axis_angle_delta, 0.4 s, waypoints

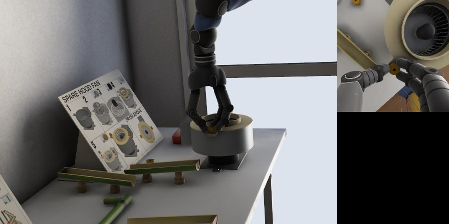R 712 -168 952, 0 0 -100, -66 -75 0, 12, tips 0 -18 176, 15 16 177, -15 18 177. Base. Camera 38 1237 1412, 48 -84 -26, -87 -48 -9

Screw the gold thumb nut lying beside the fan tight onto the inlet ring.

position: 0.0 -0.3 0.0; rotation: 0.00 0.00 -1.00 46.1; gripper: 0.0; thumb: 0.0 1.1 -0.4; index: 0.0 -0.6 -0.2; middle: 0.0 -0.9 -0.3
base: 0.0 0.0 0.0
